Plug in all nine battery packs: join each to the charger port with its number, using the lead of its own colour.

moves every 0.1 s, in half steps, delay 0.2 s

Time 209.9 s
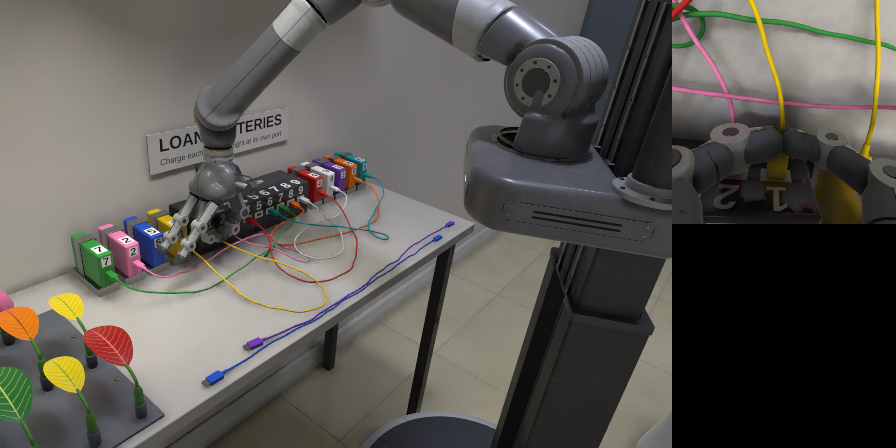C528 R447641493500600491441493420000t500487659i530626656m500507661r470623658e517504509

R502500500
hold
hold
R500500500t500495499i500499501m500510499r500503497
R498500502t500491499m500514498
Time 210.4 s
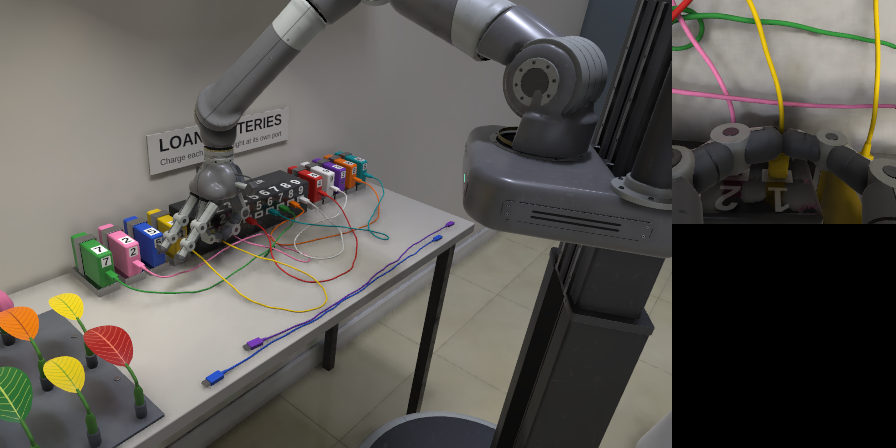C528 R447641493501600491440493420000t500487659i530626656m500507661r470623658e517504509

Rt500490499i500499501m500515499
R498498500t500492499m500506500
R506482496t500494500m500500501
R516464491m500497501
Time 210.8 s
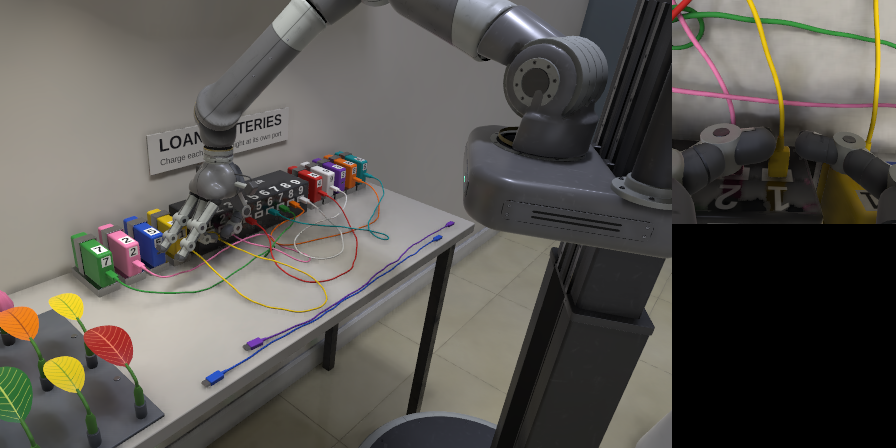C528 R447641493501600491440493420018t500479657i530625657m500520659r470623658e517504509

R534448493500506500500t500501501
R554446502500514500500t500503501e546436506
R577466521500522500500t500504501
R591488537500530500500
